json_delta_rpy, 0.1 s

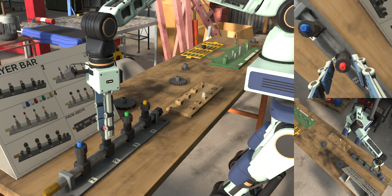R 375 518 108, -1 0 -100, 89 -46 -1, 43. Base. Camera -116 1066 528, 49 -77 -41, -84 -54 1

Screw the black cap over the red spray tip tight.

{"arm": {"rotation": {"roll": 0.1, "pitch": 0.1, "yaw": 0.2}, "grip": 0.14}}
